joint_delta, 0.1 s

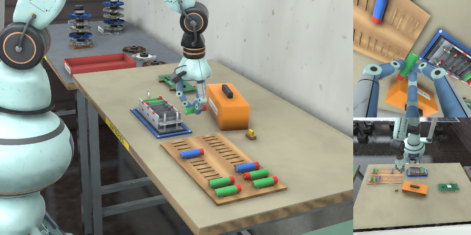R joints 21 19 117 11 36 -119, 402 -142 103, 5 5 -100, 1 100 5, 10, tips 0 -25 147, 6 4 146, -5 4 146. Torso joints 289. Base. Camera -205 -1324 629, 39 83 -39, 91 -42 2

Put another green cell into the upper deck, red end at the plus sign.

R460472550554479496490t500513495i487492492m513491491
